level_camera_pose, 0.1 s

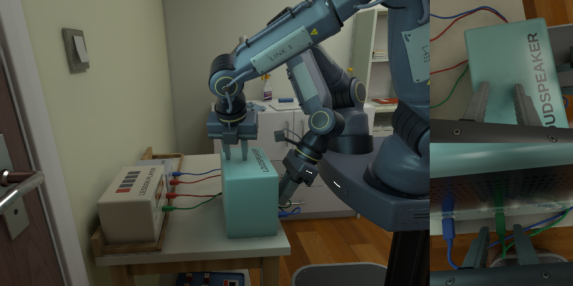R 155 378 660, -49 87 -2, -3 0 100, 30. L 41 251 659, 9 90 42, 98 0 -22, 31. Base. Camera 1176, -2 31 95, 100 5 0
R539594415451587498497500600030 L510563415509590542598500478031 B500500500

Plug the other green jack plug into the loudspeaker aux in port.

R539593415451587498497500600030 L511566415510591541598500478032
